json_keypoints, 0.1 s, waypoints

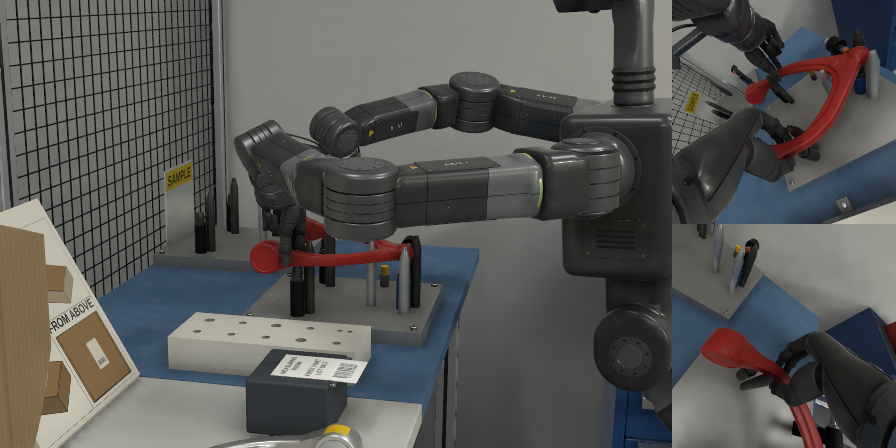R 528 2 129, -1 2 -100, 16 -99 -2, 17, tips 20 28 124, 24 62 125, 6 57 125, -10 42 56, -22 41 51. L 522 207 130, 0 1 -100, -28 96 1, 23, tips 14 -28 124, 23 -65 126, 7 -68 124, -11 -43 56, -22 -42 51. Base. Camera -328 1572 562, 47 -85 -23, -87 -49 0
{"right": {"points": [529.0, -0.5, 248.8, 525.1, 20.5, 129.3, 531.2, -16.0, 128.4], "thumb": [20.0, 27.5, 123.7], "index": [24.2, 61.6, 125.0], "middle": [6.4, 57.4, 125.0], "ring": [-9.7, 42.3, 56.0], "little": [-21.9, 41.4, 50.8]}, "left": {"points": [522.5, 205.8, 249.6, 516.3, 228.1, 129.9, 528.5, 186.7, 129.3], "thumb": [13.8, -28.1, 124.1], "index": [22.8, -64.6, 126.2], "middle": [6.7, -67.7, 124.3], "ring": [-10.6, -42.9, 55.8], "little": [-22.0, -42.0, 50.8]}, "base": [0.0, 0.0, 0.000]}

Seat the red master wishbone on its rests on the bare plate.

{"right": {"points": [528.9, -0.6, 248.8, 522.8, 33.6, 129.6, 533.3, -29.2, 128.1], "thumb": [14.6, 13.8, 123.8], "index": [24.2, 74.0, 125.0], "middle": [6.5, 73.8, 125.0], "ring": [-9.7, 40.3, 60.8], "little": [-21.4, 39.9, 55.5]}, "left": {"points": [522.9, 205.7, 249.7, 513.7, 238.0, 130.1, 531.8, 176.7, 129.3], "thumb": [14.8, -19.5, 124.1], "index": [22.8, -74.7, 125.7], "middle": [5.8, -81.4, 125.3], "ring": [-10.5, -41.3, 61.6], "little": [-21.5, -40.3, 55.0]}}
